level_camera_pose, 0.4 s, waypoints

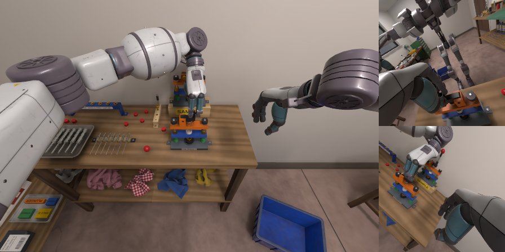R 248 375 372, 0 100 0, -17 0 98, 37, tips 21 30 153, 33 87 154, 9 87 155. L 13 419 485, -2 99 -10, -23 9 97, 3, tips 22 -44 153, 34 -69 155, 9 -67 154. Base. Head 0 46. Camera 620, 0 72 69, 100 0 0
R562594343500600500483500598037t500500500i500500500m500500500 L503605371498599490477509597003t500500500i500500500m500500500 B500500500 E500500

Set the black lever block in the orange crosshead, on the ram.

R562594343500600500483500599037 L503607371498599490477509597000t501487496i498507497m500505498
